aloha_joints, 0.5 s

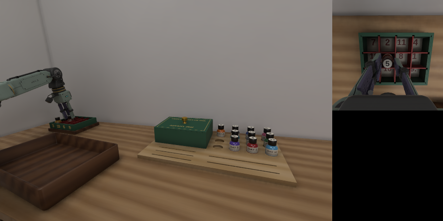R joints -61 93 74 50 -84 -92 12, 819 401 80, 21 0 -98, -1 -100 0, 32. Torso joints 613. Base. Camera 184 -497 293, 89 39 -23, 38 -92 -6
[-1.059, 1.621, 1.292, 0.868, -1.467, -1.608, 0.204, 0.27, 0.613, 0.000, 0.000, 0.000]

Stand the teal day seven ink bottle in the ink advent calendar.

[-1.047, 1.693, 1.289, 0.867, -1.516, -1.657, 0.178, 0.27, 0.612, 0.000, 0.000, 0.000]
